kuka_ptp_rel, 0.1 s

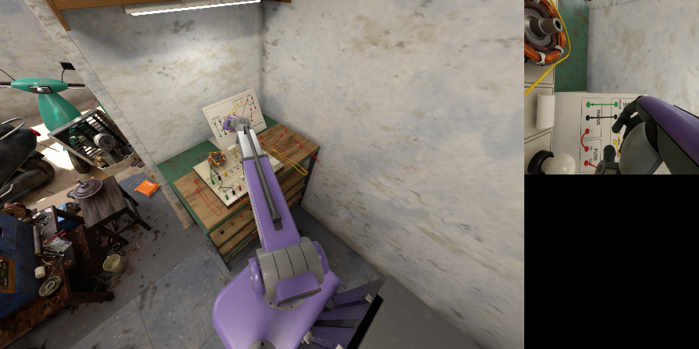R joints 28 90 157 24 -34 -86, 786 -350 1049, 40 -60 -69, 86 50 5, 6, tips 17 30 104, 18 66 105, 6 36 87, -9 32 78, -18 32 70. Torso joints 697. Base. Head -42 50. Camera 15 119 1673, 48 -43 -76, -67 -74 0

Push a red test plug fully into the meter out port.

GRIP(5.8)
SET_base({forward -3.5, left -8.6, turn_left 0.00})
